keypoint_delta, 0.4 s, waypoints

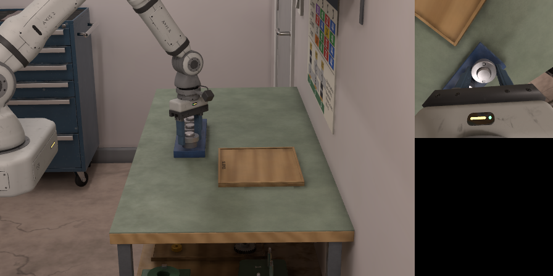R -64 655 1878, 0 100 0, -70 0 -71, 54. Base. Camera 703, -1 33 94, 100 2 0

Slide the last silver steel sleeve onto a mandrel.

R500502500508501508494501494 B500500500
